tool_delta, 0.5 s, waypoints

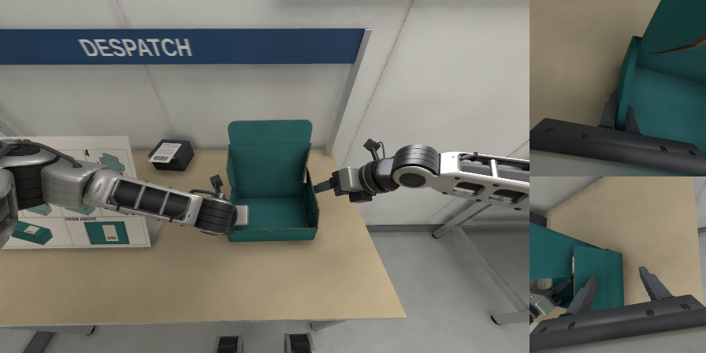R 176 379 314, -42 81 41, 91 37 19, 73. L -97 470 291, -1 85 52, 100 0 3, 9. Base. Head -1 46. Camera 1312, 0 72 70, 100 0 0

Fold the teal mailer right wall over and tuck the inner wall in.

R487469537496502499499 L498501506500503500491 B500500500
